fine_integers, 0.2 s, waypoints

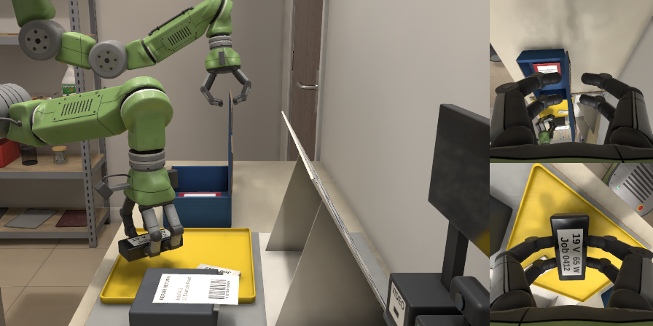R 449 -338 62, 0 0 -100, -56 83 0, 39, tips 18 -28 131, 18 27 130, -18 27 130, -18 -28 130. L 585 152 228, 13 -26 -96, 99 0 13, 26, tips 19 21 130, 18 -21 131, -18 -21 130, -18 21 131. Base. Camera 582 -1134 456, 4 96 -29, 100 -3 1
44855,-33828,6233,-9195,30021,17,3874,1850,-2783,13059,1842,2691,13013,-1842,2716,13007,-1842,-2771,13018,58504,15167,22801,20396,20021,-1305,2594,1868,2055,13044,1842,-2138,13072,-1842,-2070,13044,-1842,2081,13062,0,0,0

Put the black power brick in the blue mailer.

45180,-29964,8638,-7869,30361,-233,2431,1849,-2167,12798,1842,1531,12564,-1842,1590,12587,-1842,-1670,12601,58515,15146,22797,20394,20019,-1308,2593,1867,2058,13044,1842,-2147,13065,-1842,-2080,13037,-1842,2023,13017,3,1,0
